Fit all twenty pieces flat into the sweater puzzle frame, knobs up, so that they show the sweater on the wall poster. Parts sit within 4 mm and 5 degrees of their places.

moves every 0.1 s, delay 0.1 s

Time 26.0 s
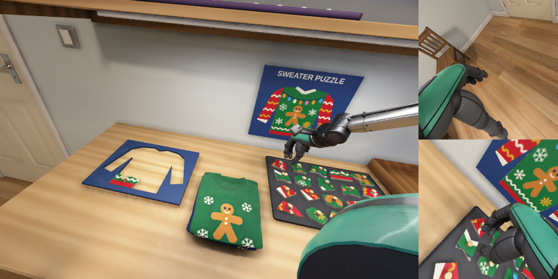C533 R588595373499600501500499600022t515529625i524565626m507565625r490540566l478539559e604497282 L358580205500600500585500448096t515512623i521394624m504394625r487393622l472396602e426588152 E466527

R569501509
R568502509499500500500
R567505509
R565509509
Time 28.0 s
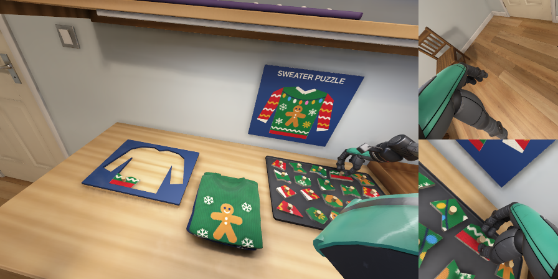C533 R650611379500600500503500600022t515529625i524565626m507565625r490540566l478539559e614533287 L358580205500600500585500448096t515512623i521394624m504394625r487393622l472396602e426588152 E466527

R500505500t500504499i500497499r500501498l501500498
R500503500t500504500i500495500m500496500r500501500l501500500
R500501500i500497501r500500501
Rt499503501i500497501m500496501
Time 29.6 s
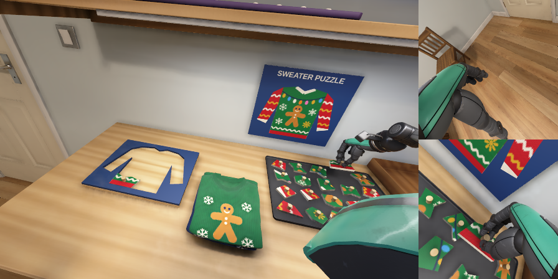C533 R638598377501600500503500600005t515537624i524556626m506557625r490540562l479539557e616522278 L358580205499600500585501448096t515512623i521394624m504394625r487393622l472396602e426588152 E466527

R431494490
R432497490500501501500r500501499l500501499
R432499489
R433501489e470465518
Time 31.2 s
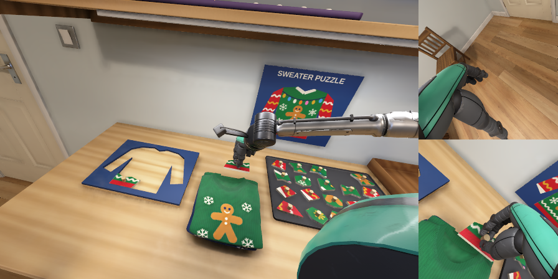C533 R533594362500600500506500600005t515537624i524556626m506557625r490541561l478540556e604521299 L358580205500600500585500448096t515512623i521394624m504394625r487393622l472396602e426588152 E466527

R475501497500501500500e487601508
R465501495
R451500492500500500500
R441499491
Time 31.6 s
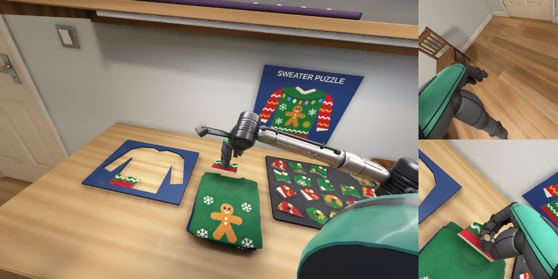C533 R523595361499600500507500600005t515537624i524556626m506557625r490541561l478540556e598557304 L358580205500600500585500448096t515512623i521394624m504394625r487393622l472396602e426588152 E466527

R434499490
R431500489
R430501488
R432504489500500500500
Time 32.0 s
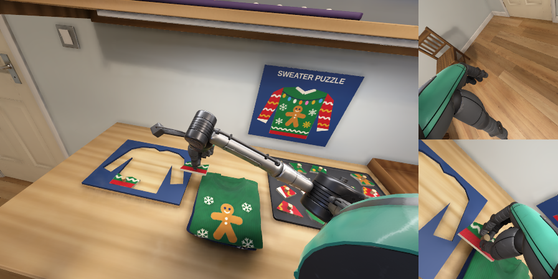C533 R494595357500600499507501600005t515537624i524556626m506557625r490541561l478540556e571575313 L358580205500600500585500448096t515512623i521394624m504394625r487393622l472396602e426588151 E466527

R435507489
R443512491
R454518493501501501500e461501497
R470521495
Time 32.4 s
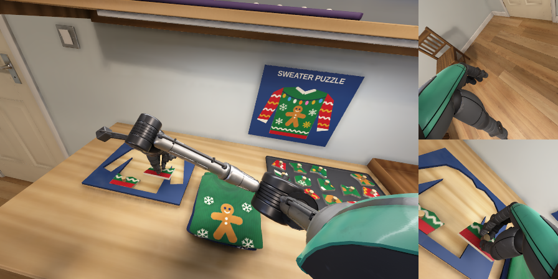C533 R467598353501600499507501600005t515537624i524556626m506557625r490541561l478540556e544578316 L358580205500600500585500448096t515512623i521394624m504394625r487393622l472396602e427588152 E466527

R485520498500500501500
R496516500
R500508500
hold
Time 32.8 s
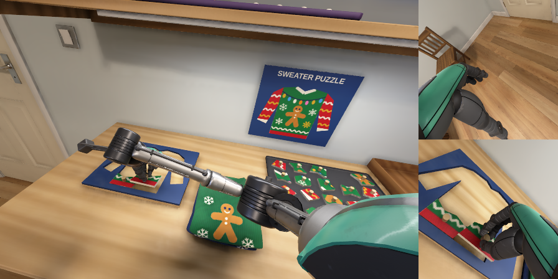C533 R458605352500600500508500600005t515537624i524556626m506557625r490541561l478540556e537579314 L358580205500600500585500448096t515512623i521394624m504394625r487393622l472396602e426588152 E466527

hold
R501504499503498501500
R501509498506496501500
R501510498
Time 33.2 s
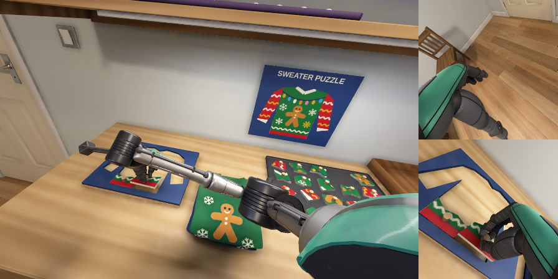C533 R458606352500600500507500600005t515537624i524556626m506557625r490541561l478540556e538580314 L358580205500600500585500448096t515512623i521394624m504394625r487393622l472396602e426588152 E466527

R500508499
R500505500
R500504500
R500504500
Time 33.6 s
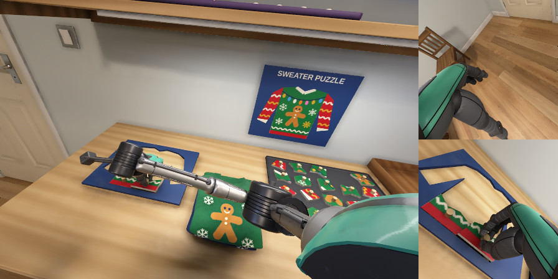C533 R458610351499600505504495600005t515537624i524556626m506557625r490541561l478540556e540582313 L358580205500600500585500448096t515512623i521394624m504394625r487393622l472396602e426588152 E466527

R500504500
R500504500
R500504500
R500503499
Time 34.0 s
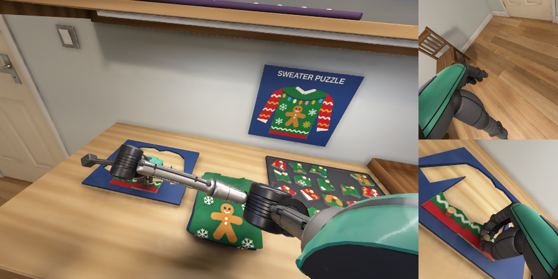C533 R458612351499600505504495600005t515537624i524556626m506557625r490541561l478540556e540582312 L358580205500600500585500448096t515512623i521394624m504394625r487393622l472396602e426588152 E466527

R500502499
R500501499
hold
hold
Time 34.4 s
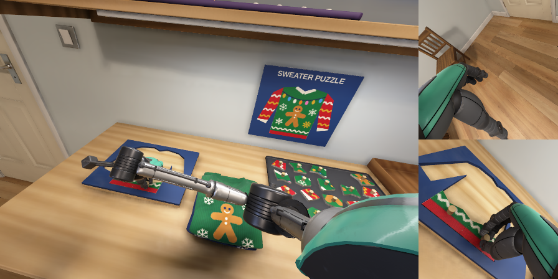C533 R458613351499600505504495600005t515537624i524556626m506557625r490541561l478540556e541583312 L358580205500600500585500448096t515512623i521394624m504394625r487393622l472396602e426588152 E466527

Rt500502499i500498499m500499499
Rt500499500i500499500m500499500
Ri500501500m500501500
Rt500498500i500502500m500502500
Rt500497500i500503500m500503500
Rt500496500i500504500m500503500
Rt500491500i499509500m500507500r500500502l500500501
Rt500491500i500507499m500505500l500499502
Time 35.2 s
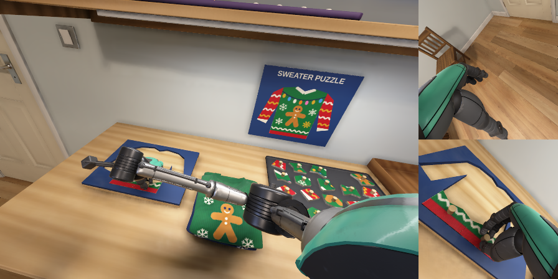C533 R458613351499600505504495600011t515534624i524559626m506560625r490541561l478540556e541583312 L358580205500600500585500448096t515512623i521394624m504394625r487393622l472396602e426588152 E466527

Rt500491500l501499503
Rt500495500i500501500r500500502
R501494500l500500502
R501482500r500500502l500500501
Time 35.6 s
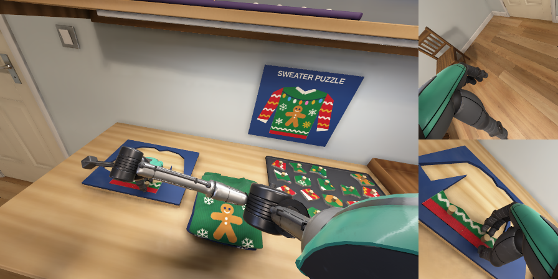C533 R458613351499600505504495600025t515525624i524566625m506565625r491541564l479539558e541583312 L358580205500600500585500448096t515512623i521394624m504394625r487393622l472396602e426588152 E466527

R510470501500499500500t500502501l500500501
R525464502500498500500t500504501
R542467504500497499500t500504500e538489510
R557475504500496499500e555488506
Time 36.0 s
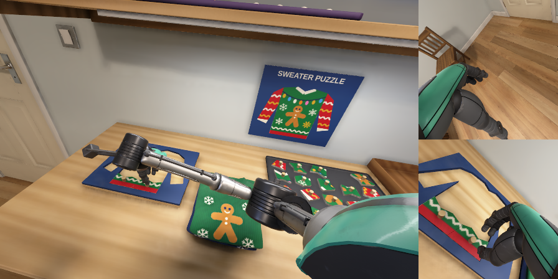C533 R463603351499600505503495600025t515526625i523565626m506565625r491541565l479539560e544580314 L358580205500600500585500448096t515512623i521394624m504394625r487393622l472396602e427588152 E466527

R568484504499495500500e569488497
R572492503499495500500e576483489
R570497501499496499500e578473484
R566499500499496499500
